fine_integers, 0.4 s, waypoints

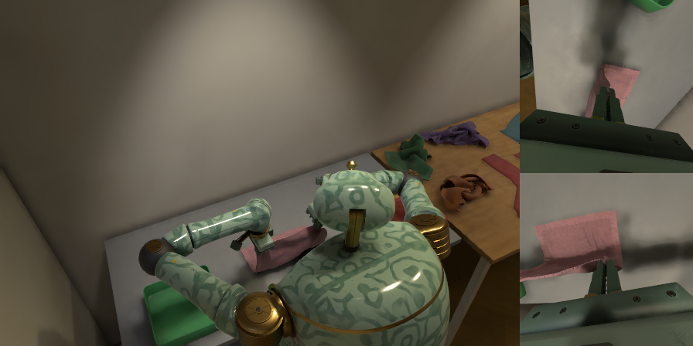R 417 -131 147, 24 8 -97, 2 -100 -8, 4. L 424 89 140, 18 -6 -98, 98 3 18, 3. Base. Camera -336 410 1152, 70 -32 -64, -45 -89 -6
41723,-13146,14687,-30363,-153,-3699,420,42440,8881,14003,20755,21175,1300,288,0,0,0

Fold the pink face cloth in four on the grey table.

38878,-13264,12274,-30526,-192,-2878,146,39503,8809,11431,20998,21201,1551,0,1,-8,0
